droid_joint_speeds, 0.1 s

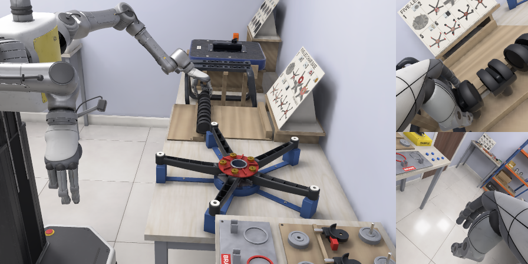R joints 103 122 -105 124 -114 91 -79, 365 -578 1094, 0 0 -100, 17 -99 0, 38, tips 14 24 134, 26 77 136, 7 78 135, -11 44 71. L joints 58 81 -104 78 49 6 54, 658 604 858, 14 -2 -99, -98 15 -14, 28, tips 14 -21 134, 18 -84 136, 6 -47 74, -11 -43 66. Torso joints 761. Base. Camera 640 -1289 1620, 0 89 -46, 100 2 4

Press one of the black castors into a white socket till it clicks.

[0.00, 0.00, 0.00, 0.00, 0.00, 0.00, 0.00, 0.64, 0.000, 0.000, 0.000, 0.000, 0.000, 0.000, 0.000, 0.000, 0.000, 0.000, 0.000, 0.000, 0.87, 0.24, -0.87, 0.27, -0.11, 0.08, 0.37, 0.87, 0.000, -0.011, -0.001, 0.000, 0.000, 0.000, -0.004, 0.000, -0.009, 0.000, -0.005, -0.009, -0.001, 0.000, 0.000, 0.00]
